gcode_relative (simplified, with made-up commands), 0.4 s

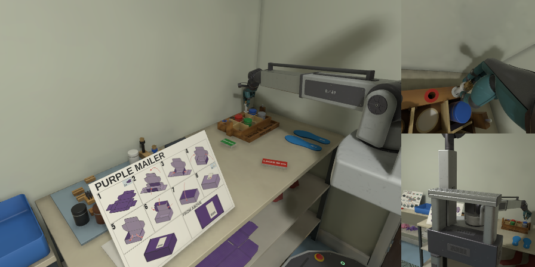R 851 -334 97, -2 -1 -100, 79 -62 -1, 18, tips 15 29 121, 24 64 123, 6 61 122, -8 29 64, -17 31 56. Base. Camera -63 892 675, 66 -60 -46, -68 -73 -2

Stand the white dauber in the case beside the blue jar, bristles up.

G91 G1 X0.0 Y0.0 Z0.0 A0.0 B0.0 C0.0 S17.6
M100 (thumb) -1.7 -14.9 4.7
M100 (index) 0.9 9.1 1.9
M100 (middle) 0.5 6.9 2.3
M100 (ring) 0.2 0.0 2.5
